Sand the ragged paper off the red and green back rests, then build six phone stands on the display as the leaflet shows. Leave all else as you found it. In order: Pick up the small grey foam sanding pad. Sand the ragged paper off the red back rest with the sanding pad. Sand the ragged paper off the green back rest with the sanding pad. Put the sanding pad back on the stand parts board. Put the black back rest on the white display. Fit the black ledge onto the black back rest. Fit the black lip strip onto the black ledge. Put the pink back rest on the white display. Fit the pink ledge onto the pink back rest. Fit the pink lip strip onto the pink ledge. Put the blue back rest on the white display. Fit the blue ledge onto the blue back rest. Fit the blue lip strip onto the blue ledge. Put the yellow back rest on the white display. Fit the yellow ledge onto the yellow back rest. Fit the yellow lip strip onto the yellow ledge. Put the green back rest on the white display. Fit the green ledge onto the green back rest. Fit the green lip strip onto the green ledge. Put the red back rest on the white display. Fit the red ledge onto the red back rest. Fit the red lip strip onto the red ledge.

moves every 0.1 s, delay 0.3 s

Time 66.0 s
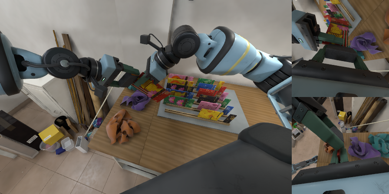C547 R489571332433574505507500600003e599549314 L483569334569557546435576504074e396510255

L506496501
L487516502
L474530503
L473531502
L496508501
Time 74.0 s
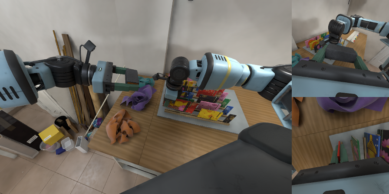C547 R525612339490599501526502597003e602553312 L491560324596524513514498401074e391527258

R499506499
R500506500
R501504501
R501502502
R501501503
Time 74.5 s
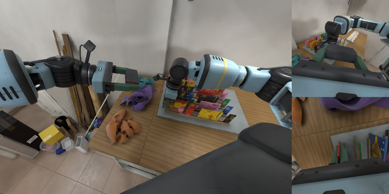C547 R524615339487599493525511596003e601555312 L491560324596524513514499401074e391527258

R501501503
R500501501502500500500
R500501500504500500500
R500501499505500499500
R500501499504500499500
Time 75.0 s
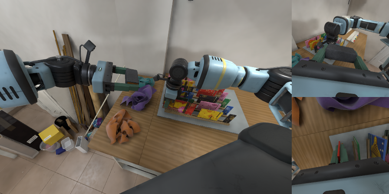C547 R525615340488599493525510596003e601556312 L491560324596524513514499401074e391527258

R499501499
hold
hold
hold
R500502500501500498500
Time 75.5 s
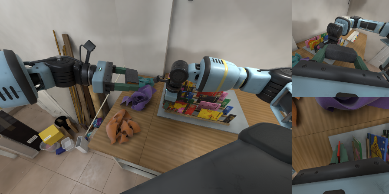C547 R525616339488599499526504597003e602556312 L491560324596524513514499401074e391527258

R499505500502500496500
R499507500502500496500
R500507500501500496500
R500506500500500497500
R499506500500500498523
R500504500
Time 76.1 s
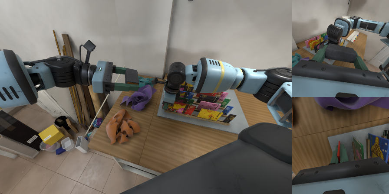C547 R524618339493600501526501597003e599556313 L491560324596524513514499401074e391527258

R500501500500500499500
hold
R500498500
R500486500
R500471500
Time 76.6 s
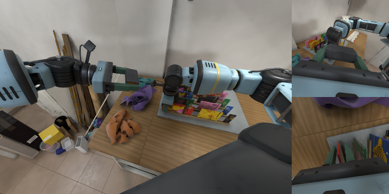C547 R524620339497600501526500597026e598557314 L491560324596524513514499401074e391527258

R499458499e501480502
R496452498499501500540e499479503
R493458496498508501540e497484503
R490467495496515503540e495488503
R487468494496517504527e492488504
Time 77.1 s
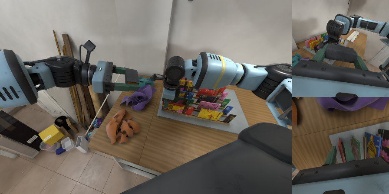C547 R524606339496600501526500597026e598550315 L491560324596524513514499401074e390528258

R485465493496517504500e492487504
R484463492495518503500
R484463492495518503500
R484464492496517504500
R484463493496518504500
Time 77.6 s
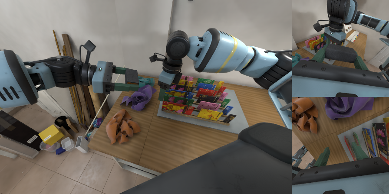C547 R517586336490599496552508585070e594543316 L491560324596524513514499401074e391527258

R484463493495518504500
R484464493495517504500e489481502
R484464493496517504500
R485463493496518504500
R484463493496518504500
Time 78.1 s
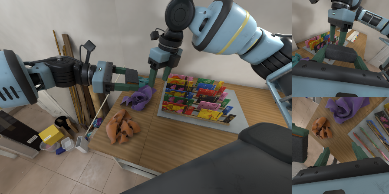C547 R508565332481598492576520562070e588534318 L491560324596524513514499401074e391527258

R484463494496518504500
R485466494495518504500
R486471494496517503500
R485484494497513503500
R484498495498508502500e493494500
